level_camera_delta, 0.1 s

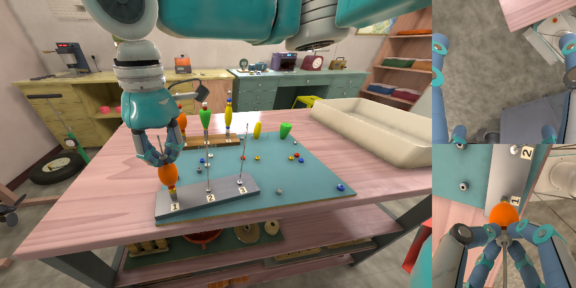R -101 176 216, 1 100 0, -31 0 -95, 14, tips 0 -13 123, 13 0 123, 0 14 124, -13 0 124. L -429 -62 117, 0 100 0, 85 0 53, 126, tips 0 73 123, 73 0 123, 0 -73 123, -73 0 123. Base. Head -32 34. Camera 341, 0 57 82, 100 0 0

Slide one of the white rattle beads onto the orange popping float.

R500480500500500500503t500498500i502500500m500502500r498500500 L500500500 B500500500 E500500
